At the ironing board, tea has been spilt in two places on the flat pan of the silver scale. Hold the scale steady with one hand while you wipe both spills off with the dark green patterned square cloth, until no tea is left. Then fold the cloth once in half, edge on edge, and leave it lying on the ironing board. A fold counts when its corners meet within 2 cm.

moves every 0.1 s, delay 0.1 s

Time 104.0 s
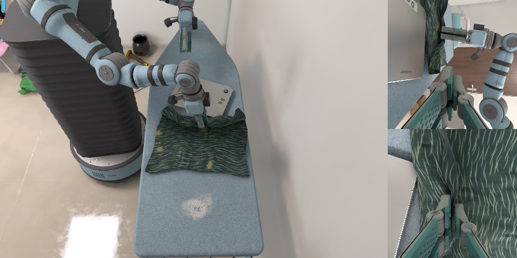C555 R509698394520598499493501400004e441652412 L494677467500522402496402478000e440642537

R496502470499499496500
R496502471499498496500
R496502472499498497500
R496502475499499497500
R497502479499499497500
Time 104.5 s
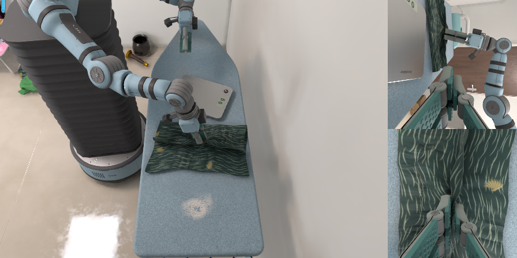C555 R507700379525597500496501400004e438648405 L494677467500522402496402478000e440642537

R499501488
R500500496
hold
hold
hold
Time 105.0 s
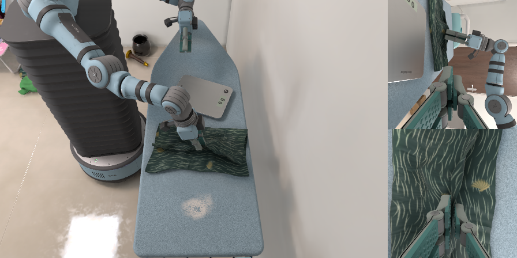C555 R507700374528596499497500400004e438646403 L494677467500522402496402478000e440642537

hold
R500501495500500498500
R500501490500499497500
R500502486500499496500
R501502485500499495500
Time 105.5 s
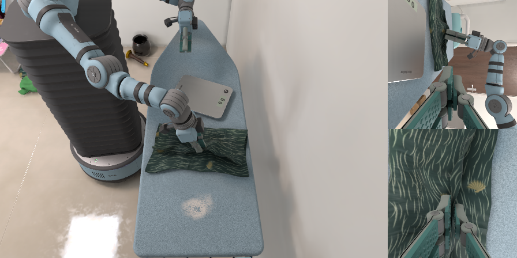C555 R507701372530595500497500400004e437646402 L494677467500522402496402478000e440642537

R501504486499499495500
R501505488499500495500
R501507490499500496500
R500509491499500497500
R500508493499500498500
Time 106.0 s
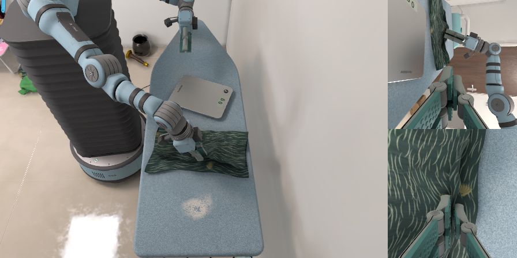C555 R507704365538593500498500400004e437643401 L494677467500522402496402478000e440642537

R500507494499501498500
R501504497
hold
hold
hold
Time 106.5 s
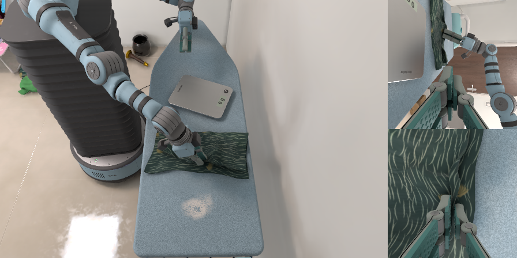C555 R507706363540592499497500400004e439641401 L494677467500522402496402478000e440642537

hold
hold
hold
R500499497500502499500
R499499495500505499500
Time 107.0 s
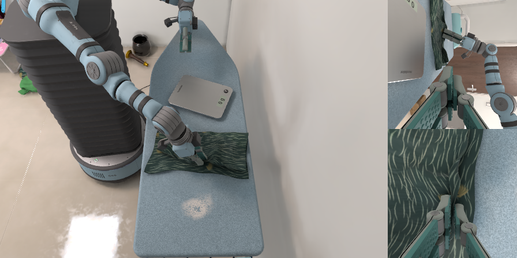C555 R507706363540592498497499400004e439641401 L494677467500522402496402478000e440642537

R499499493500508499500
R499499493500509498500
R500499493500509498500
R499499494500507499500
hold
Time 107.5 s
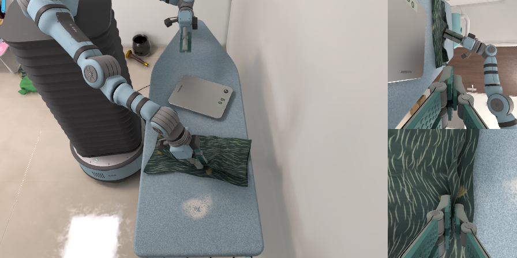C555 R507706360541591493483500401004e436644400 L494677467500522402496402478000e440642537

R500500499
hold
hold
hold
hold
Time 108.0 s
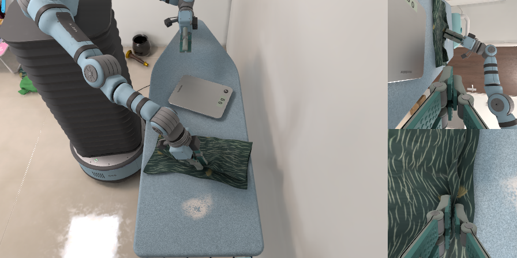C555 R507706359541591492481500402004e437643400 L494677467500522402496402478000e440642537

hold
hold
hold
R499499497499501498513
R498499494499502497536
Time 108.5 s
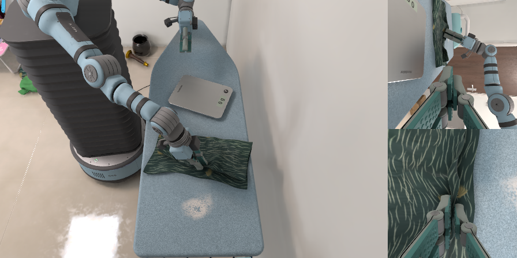C555 R507706359542591492481500402004e437643400 L494677467500522402496402478000e440642537

R498499491499502497500
R498497490499502496534
R498492492499502496500
R497487495500502497500
R496479499
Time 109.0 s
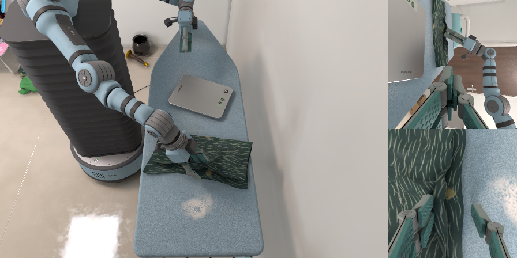C555 R506704355547588489478499403054e432646398 L494677467500522402496402478000e440642537

R495473504500500500500
R493470510501500504500
R491471514502500507503
R490474515502500508500
R491478514502499508500
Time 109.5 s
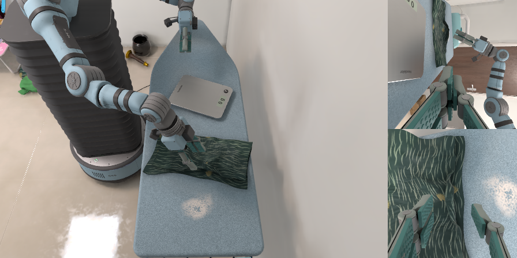C555 R503690358542590489477499403056e426646393 L494677467500522402496402478000e440642537

R494488509502499505500
hold
hold
R500500500
hold
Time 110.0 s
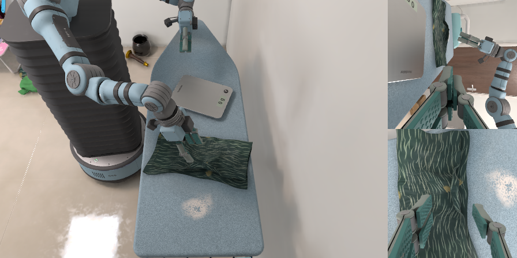C555 R501686361537593491477499403057e426644392 L494677467500522402496402478000e440642537

hold
hold
hold
R503499500502505498496
R506499500505510496492
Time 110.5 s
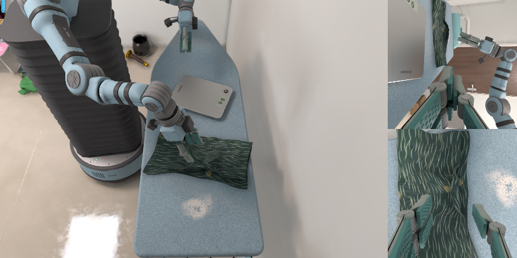C555 R501685361537592491477500403057e427644392 L494677467500522402496402478000e440642537

R508499499506514494500
R508498499507516493496
R508498499507516493500
R509498499507516493496
R509499499507516493500
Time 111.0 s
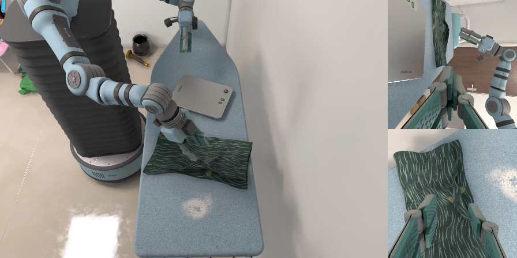C555 R505685361544589491453515413042e427644393 L494677467500522402496402478000e440642537

R509498500507516492497
R509498500507516492500
R509498499507517493496
R509499499507516493500
R509499499507516493496
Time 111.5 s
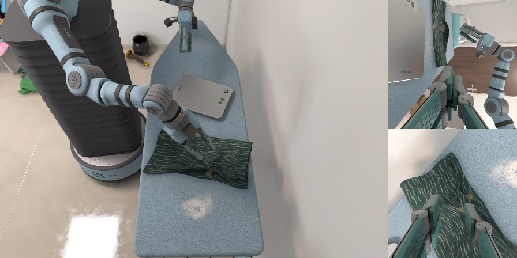C555 R510684360552585488433532433033e427645393 L494677467500522402496402478000e440642537

R510499500507516493500
R510498500507517492496
R509498500506517492500
R509498499506516493496
R509498499507516493500
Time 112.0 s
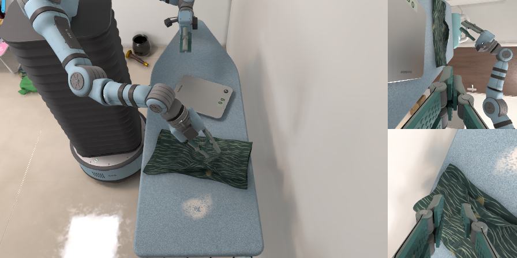C555 R515684360558579482422548460022e427647394 L494677467500522402496402478000e440642537

R509499500507516493496
R510499500507516492500
R510498500507516493496
R509498500507517493500
R509498500507517493500
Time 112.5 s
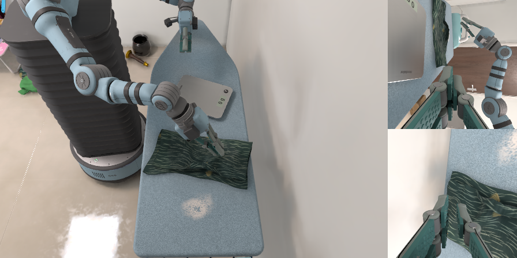C555 R520683360561575475421561491011e430649397 L494677467500522402496403478000e440642537

R510499500507516492497
R510499500506516493495
R509498500506516493500
R509498500506516493495
R509498500506515493500
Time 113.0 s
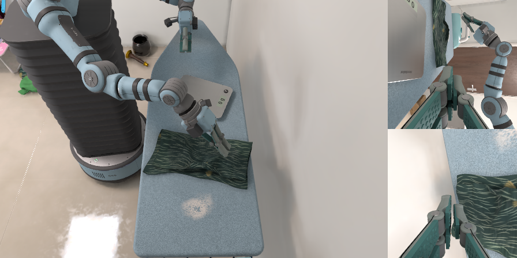C555 R525683360562571466432570521000e434650402 L494677467500522402496403478000e440642537

R508498500505513494500
R504499500503507497500
R501500500501503499500
hold
hold
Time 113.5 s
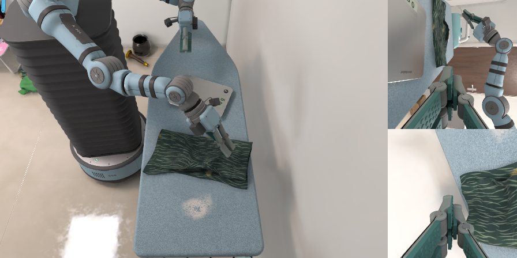C555 R528682360561569461440572536000e438649405 L494677467500522402496402478000e440642537

hold
R500504501e500504500 L500504500e501500500
R500511501e500512500 L500512500e501508500
R500520500e500520500 L500520500e500520500
R500526500e500524500 L501526500e498528500
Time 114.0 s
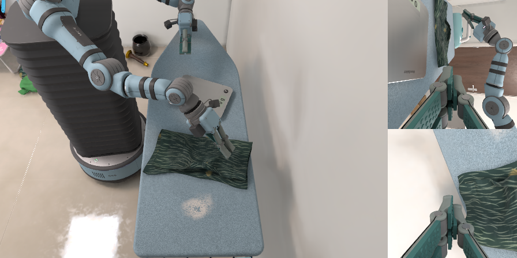C555 R528686360561569461440572535000e438651405 L494680467500522402496403478000e440643537

R500530500e500526501 L501530500e497532500
R500526500e500524500 L501527500e498528500
R500523500e500523500 L501524500e500524500
R500522500e500523500 L501523500e500523500
R499520501e499523499 L500520500e501521500
